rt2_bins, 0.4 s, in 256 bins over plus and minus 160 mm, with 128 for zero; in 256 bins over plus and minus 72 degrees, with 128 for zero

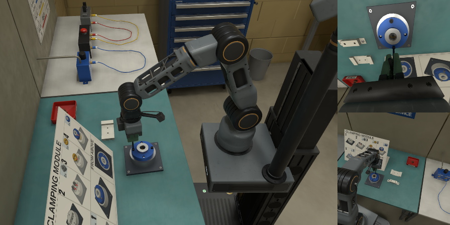R 465 83 134, 0 0 -100, -26 97 0, 5. Base. Camera 390 777 903, -5 -73 -68, -100 3 4

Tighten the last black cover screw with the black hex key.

0 128 128 128 128 128 38 255 128 128 128
